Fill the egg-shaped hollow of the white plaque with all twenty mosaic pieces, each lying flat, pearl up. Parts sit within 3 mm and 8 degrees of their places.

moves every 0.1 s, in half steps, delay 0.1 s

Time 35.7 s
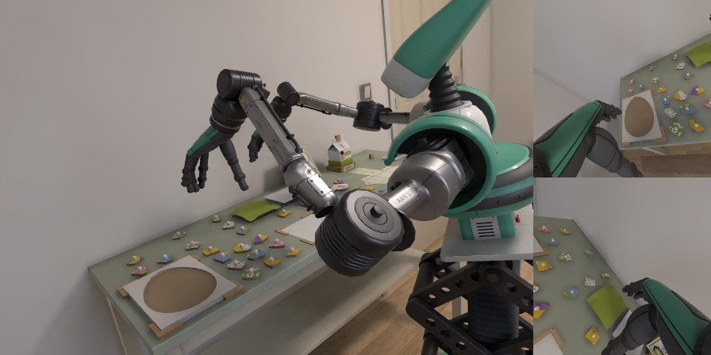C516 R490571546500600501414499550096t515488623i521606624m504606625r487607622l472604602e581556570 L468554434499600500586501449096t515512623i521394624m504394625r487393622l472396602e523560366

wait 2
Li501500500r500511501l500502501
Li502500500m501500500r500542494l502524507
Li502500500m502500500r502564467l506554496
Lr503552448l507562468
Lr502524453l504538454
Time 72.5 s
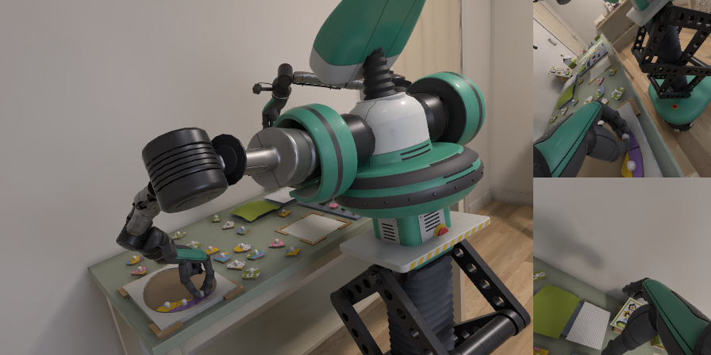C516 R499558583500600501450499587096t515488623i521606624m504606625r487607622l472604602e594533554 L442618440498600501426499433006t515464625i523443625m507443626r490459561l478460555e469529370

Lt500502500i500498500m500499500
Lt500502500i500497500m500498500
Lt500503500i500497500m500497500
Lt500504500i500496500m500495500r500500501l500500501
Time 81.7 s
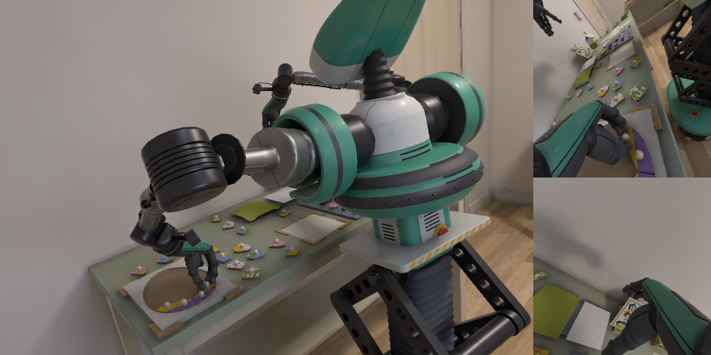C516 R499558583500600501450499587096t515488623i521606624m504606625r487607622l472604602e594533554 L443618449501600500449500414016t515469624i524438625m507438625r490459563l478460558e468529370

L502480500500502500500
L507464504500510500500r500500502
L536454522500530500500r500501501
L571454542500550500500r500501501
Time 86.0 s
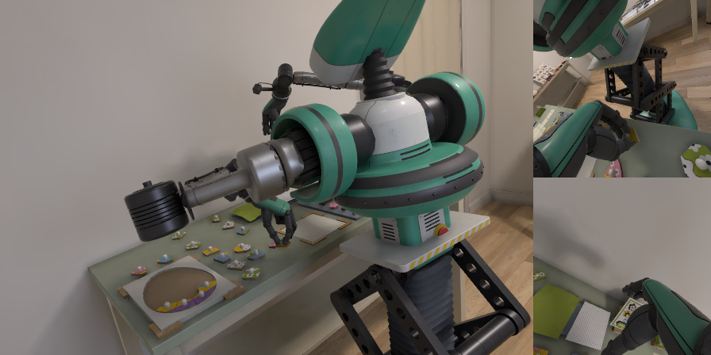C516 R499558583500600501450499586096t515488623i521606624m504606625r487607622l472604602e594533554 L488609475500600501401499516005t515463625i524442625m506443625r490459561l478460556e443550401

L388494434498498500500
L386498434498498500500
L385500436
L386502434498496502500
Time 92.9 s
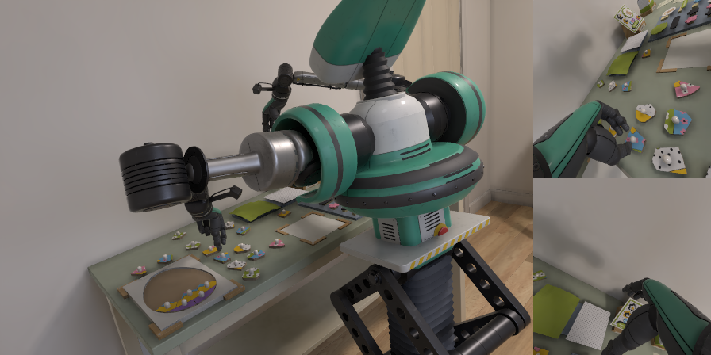C516 R499558583500600501450499587096t515488623i521606624m504606625r487607622l472604602e594533554 L449614487500600500500500400017t515469625i524438625m506437625r490460566l479461559e452535386

L500530500
L500516500
L500506500
Lt500496500i500502500m500503500
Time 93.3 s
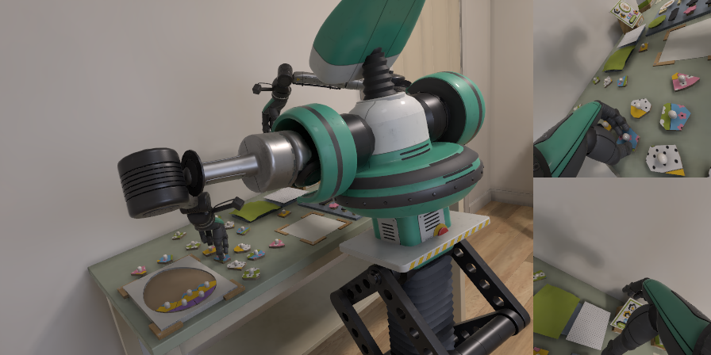C516 R499558583500600501450499587096t515488623i521606624m504606625r487607622l472604602e594533554 L449620488500600500500500400017t515470625i524438625m506437625r490460566l479461559e451536387

Lt500494500i500504500m500505500
Lt500494500i500505500m500505500
Lt500494499i500505500m500505500
Li499500500m500501499
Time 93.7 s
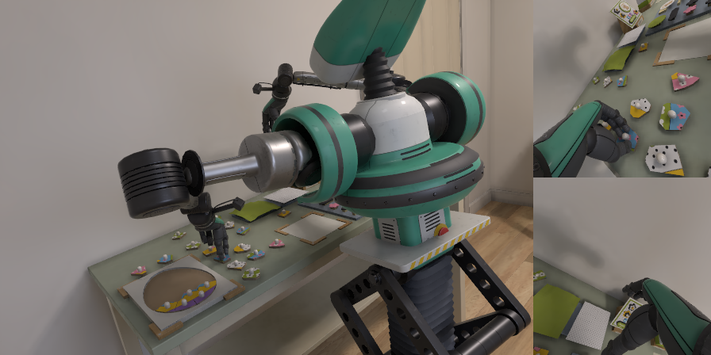C516 R499558583500600501450499587096t515488623i521606624m504606625r487607622l472604602e594533554 L449620488499600500500500400008t515465625i524442625m506441626r490460566l479461559e451536387

Lt501496498i499500499m500501498r500500498l500500498
Lt501495499i499501500m500503499r500500497
L500498500i500502499l500500497
L500492500500502498500t500496499r500499498l500499498
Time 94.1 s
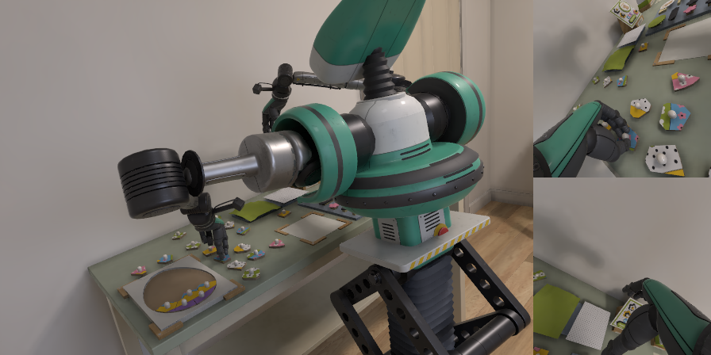C516 R499558583500600501450499587096t515488623i521606624m504606625r487607622l472604602e594533554 L449620488500600500500500400006t515463624i523442625m506442625r490460564l479461557e451536387

L500480500500510500500i500502499r500499498
L499468496500522500500l500499499
L495464485500540500500
L491466475500556500500
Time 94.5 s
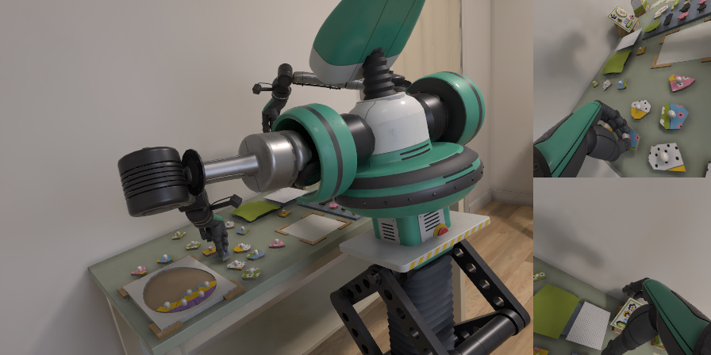C516 R499558583500600501450499587096t515488623i521606624m504606625r487607622l472604602e594533554 L449616487500600500490500401005t515463624i524443625m506443626r490459562l478460556e452535386

L489468467500566500500
L488472454500578500500
L484478443500588498500
L483486439498594498500
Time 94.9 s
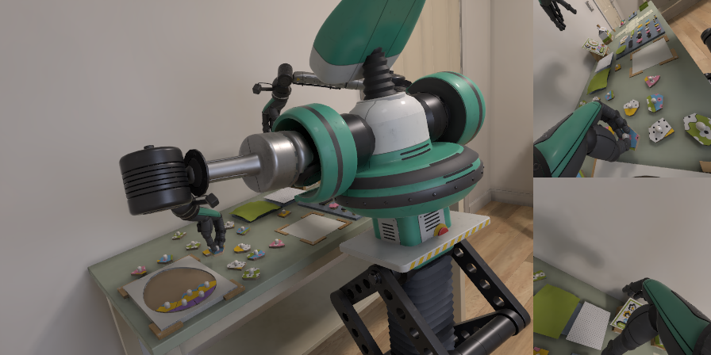C516 R499558583500600501450499586096t515488623i521606624m504606625r487607622l472604602e594533554 L446609479499600501444500417005t515463624i524443625m506443626r490459561l478460555e452536385

L481492436498596500500
L482498435498596500500
L482502435498592500500
L484514441498586502500
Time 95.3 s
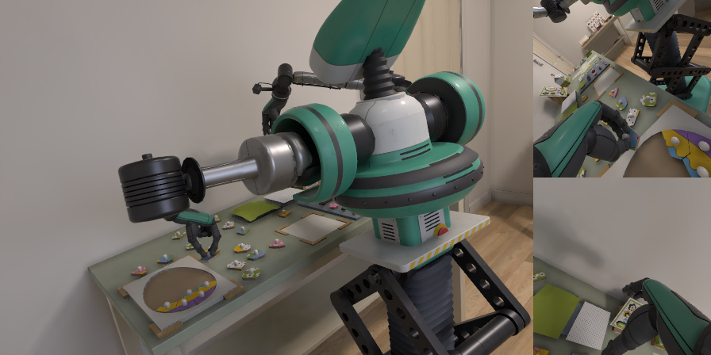C516 R499558583500600501450499587096t515488623i521606624m504606625r487607622l472604602e594533554 L443608466500600502405500469005t515463624i524443625m506443626r490459561l478460555e449540389

L486524454498574502500
L492532474496546501500
L496530491496522501500
L500520498t498496499i500501500r500500499
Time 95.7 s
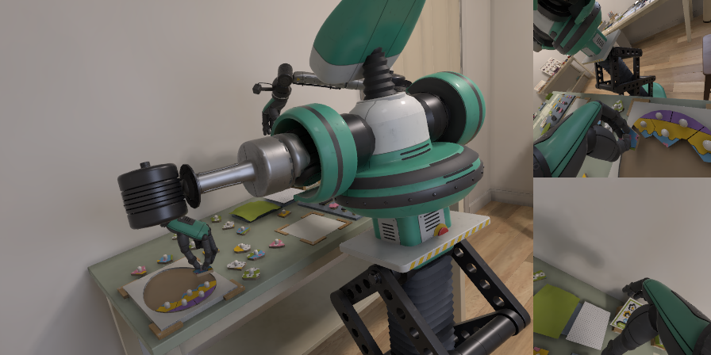C516 R499558583500600501450499587096t515488623i521606624m504606625r487607622l472604602e594533554 L440613459500600501401500512005t515463624i524443625m506443626r490459561l478460555e447543392

hold
hold
hold
hold
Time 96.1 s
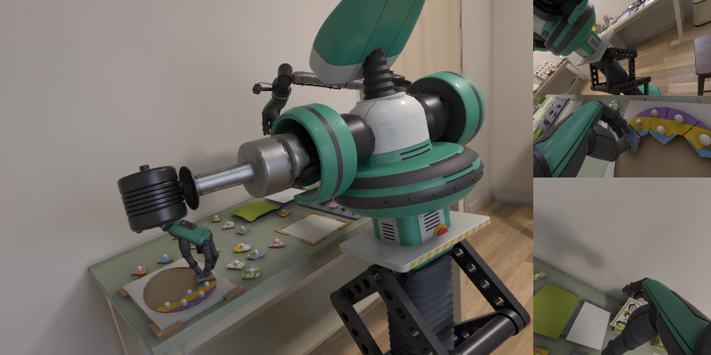C516 R499558583500600501450499587096t515488623i521606624m504606625r487607622l472604602e594533554 L440615459499600500401499513005t514463624i524443625m506442626r490459561l478460555e447544393

hold
hold
L500500500504500499500
L498502500509500498500
L498510500509500498500
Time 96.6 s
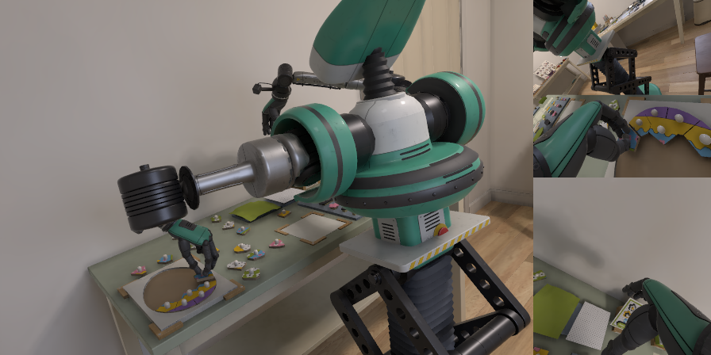C516 R499558583500600501450499587096t515488623i521606624m504606625r487607622l472604602e594533554 L440615459500600502401499513005t514463624i524443625m506442626r490459561l478460555e447544392

L500518498
L506516499
L508508500
L506502499
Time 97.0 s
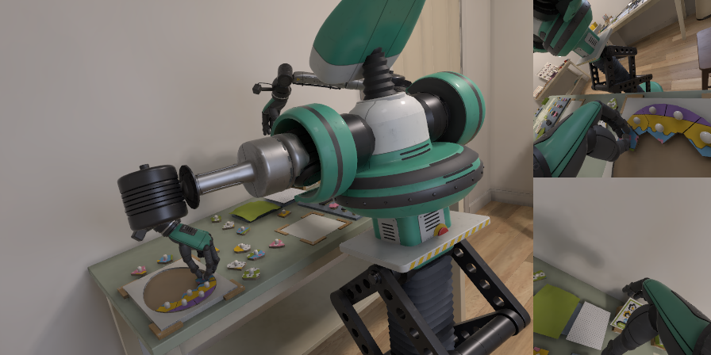C516 R499558583500600501450499587096t515488623i521606624m504606625r487607622l472604602e594533554 L441618459500600505401500513005t514463624i524443625m506442626r490459561l478460555e447543392

L502502498t500497499
Lt500499500m500501500
Lt500501500i500499500m500499500
Lt500501500i500498500m500498500
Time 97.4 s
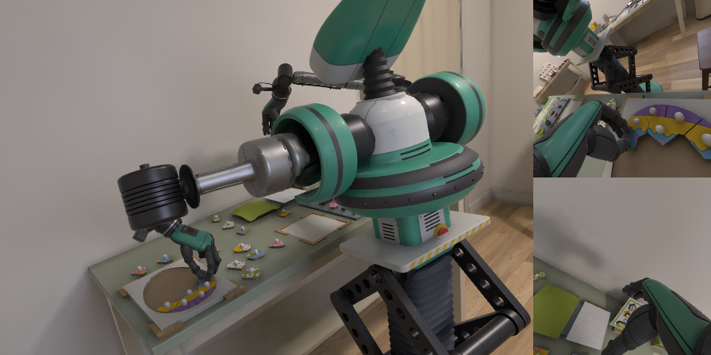C516 R499558583500600501450499587096t515488623i521606624m504606625r487607622l472604602e594533554 L441618459500600505401500513008t514465625i524442625m506441626r490459561l478460555e447543392

Lt500502500i500497500m500498500
Lt500503500i500497500m500497500
Lt500505500i500496500m500496500
Lt500505500i500498500
Lt500503500
Lt500501500
